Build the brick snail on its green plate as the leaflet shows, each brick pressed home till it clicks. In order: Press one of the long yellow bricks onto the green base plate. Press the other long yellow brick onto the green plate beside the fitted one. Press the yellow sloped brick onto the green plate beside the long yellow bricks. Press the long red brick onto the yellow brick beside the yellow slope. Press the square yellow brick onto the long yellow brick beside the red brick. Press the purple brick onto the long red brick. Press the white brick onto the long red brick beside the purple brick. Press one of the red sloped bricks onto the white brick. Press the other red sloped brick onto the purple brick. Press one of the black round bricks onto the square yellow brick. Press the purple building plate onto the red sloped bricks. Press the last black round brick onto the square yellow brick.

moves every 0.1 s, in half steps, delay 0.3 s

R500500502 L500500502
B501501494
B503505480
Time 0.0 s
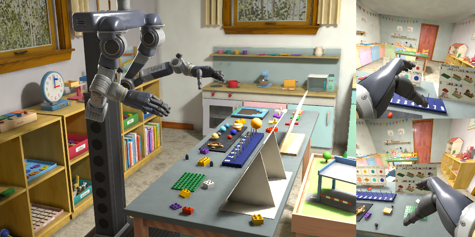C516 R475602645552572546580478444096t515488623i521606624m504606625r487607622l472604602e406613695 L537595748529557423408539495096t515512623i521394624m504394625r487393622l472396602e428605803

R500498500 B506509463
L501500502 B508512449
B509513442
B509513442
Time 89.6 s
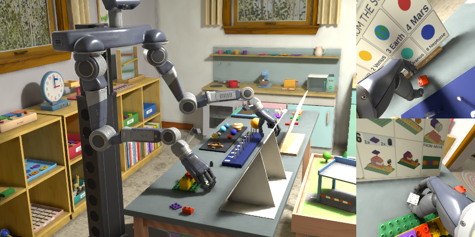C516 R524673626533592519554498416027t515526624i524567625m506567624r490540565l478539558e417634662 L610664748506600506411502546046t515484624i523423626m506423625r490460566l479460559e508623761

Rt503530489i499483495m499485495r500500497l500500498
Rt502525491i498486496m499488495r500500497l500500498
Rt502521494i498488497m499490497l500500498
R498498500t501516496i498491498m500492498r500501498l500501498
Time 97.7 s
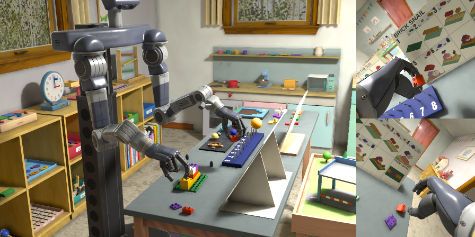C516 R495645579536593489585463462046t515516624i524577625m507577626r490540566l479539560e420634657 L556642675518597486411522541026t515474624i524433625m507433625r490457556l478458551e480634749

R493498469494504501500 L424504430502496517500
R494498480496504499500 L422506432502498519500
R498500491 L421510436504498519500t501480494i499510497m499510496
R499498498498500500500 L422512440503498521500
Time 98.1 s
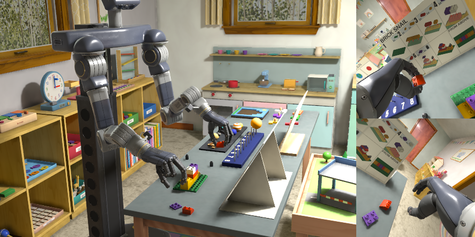C516 R493644567534592481584461462046t515516624i524577625m507577626r490540566l479539560e426632652 L541643660511599487409516539026t516475624i524433625m506433625r490457556l478458551e488633744

L430516448505498522500
L440520459505498522500
L451524472504498519500t502479494i499511497
L465526483503500515500
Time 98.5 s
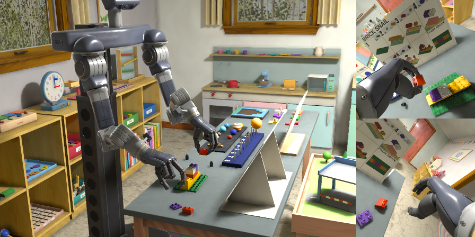C516 R492644564534592479583460462046t515516624i524577625m507577626r490540566l479539560e427632651 L520646644495599490407499537026t516475624i524433625m506433625r490457556l478458551e495629732

L479524493502500511500
L490518500501500506500
L496514501
L500508502
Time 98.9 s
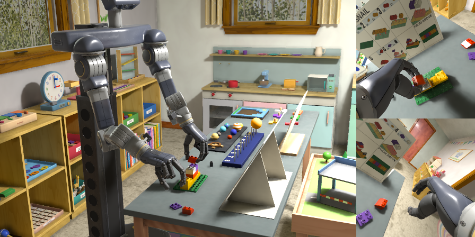C516 R492644564534592479583460462046t515516624i524577625m507577626r490540566l479539560e427632651 L510651638482598494408485536026t516475624i524433625m506433625r490457556l478458551e495626725

L500504502
hold
hold
hold
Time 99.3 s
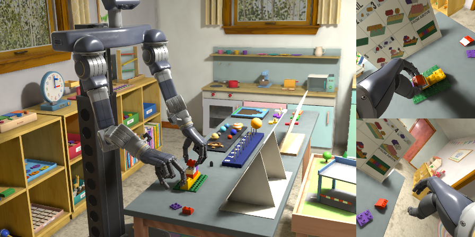C516 R492644564534592479583460462046t515516624i524577625m507577626r490540566l479539560e427632651 L509654638480598494408483536026t516475624i524433625m506433625r490457556l478458551e495627725

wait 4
R501498504 L501498506
Lt501479494i498510497m500510496
L499498504
R499498504
hold
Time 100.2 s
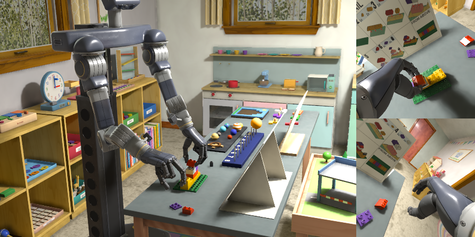C516 R492644564534592479583460462046t515516624i524577625m507577626r490540566l479539560e427632651 L510654639480598494408484536026t516475624i524433625m506433625r490457556l478458551e495627726

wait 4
L500504502500502500500
L500506502502504500500
L498504501
L496502499
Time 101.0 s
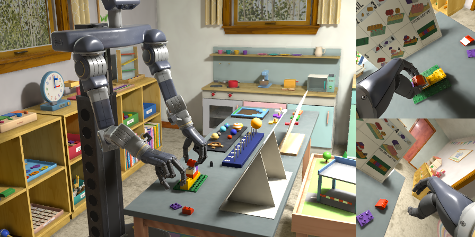C516 R492644565534592479583460462046t515516624i524577625m507577626r490540566l479539560e427632651 L510654639480598494408484536026t515475624i523433625m506433625r490457556l478458551e495627726

hold
L494500501500500498500
L492500498505500487500
L490502498510502474500t501474491i499513496m500513494
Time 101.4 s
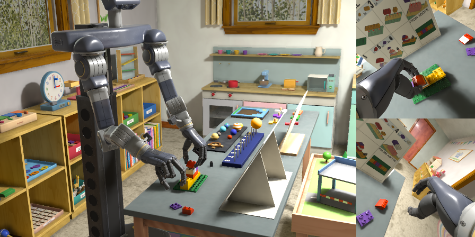C516 R492644565534592479583460462046t515516624i524577625m507577626r490540566l479539560e427632651 L509655638480598495409483537026t515475624i523433625m506433625r490457556l478458551e495627726

L490502498513500470500t503462484i498519493m499519491
L490504498513500472500t504461483i498520493
L494508499509500481500t505460482m499520491
L498514501i498520493
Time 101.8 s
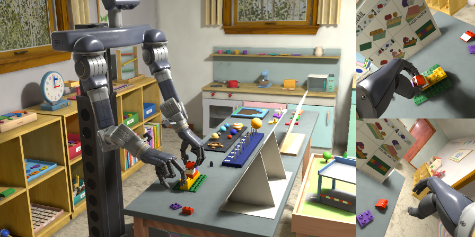C516 R492644565534592479583460462046t515516624i524577625m507577626r490540566l479539560e427632651 L508656638493600501407493537026t515475624i523434625m506434624r490457556l478458551e494626723

L499520504
L500522502
L500522502
hold
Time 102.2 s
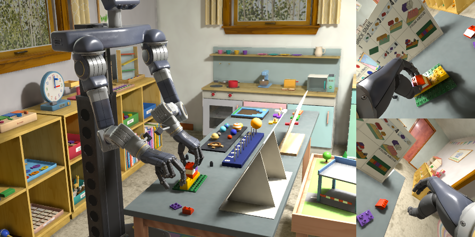C516 R492644565534592479583460462046t515516624i524577625m507577626r490540566l479539560e427632651 L508657638504600506407502536025t514474624i524434625m506434624r490457556l478458551e494625720

hold
R503506503501500504500 L500516502t502478494i498511497m500510497
R508514508502500509500 L500512502t500499500i500500501m500500501
R515522514505500514500 L499508504t500501500i500498500m500499500
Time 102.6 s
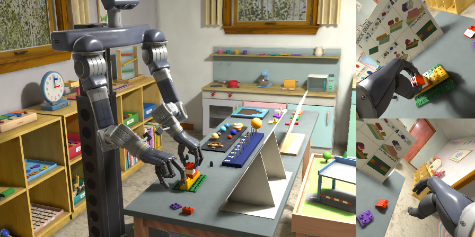C516 R492644565534592479583460462046t515516624i524577625m507577626r490540566l479539560e427632651 L508657638504600505407502536025t514474624i524434625m506434624r490457556l478458551e494625720

R522530522507500520500 L497504503t500502500i501497500m500497500
R526536529510500525500 L497500503t500502500i500496500m500496500
R527538533512500528500 L499494504t501507500i500492500m500492500r500501502l500501501
R525536531510500527500 L499486506t501508500i500492500m500492500r500503503l500501503
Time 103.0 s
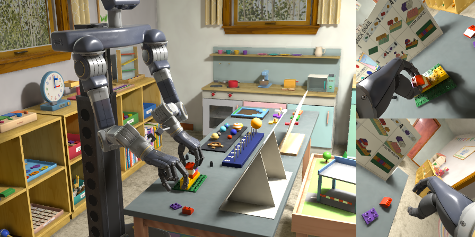C516 R494648567526595482586468461046t515516624i524577625m507577626r490540566l479539560e427632651 L508657637504600506407502536029t514477624i524432625m506433625r490457556l478458551e494625720

R523534526508500525500 L500480510499502498500t501505500r500501505l500501503
R518534521506498518500 L501470523496502493500r500501503l501502505e506504518
R509536514503498511500 L506462543495504488500t500494500i500505500m500504500r500501507l501502506
R504526507501500504500 L518464564492508482500
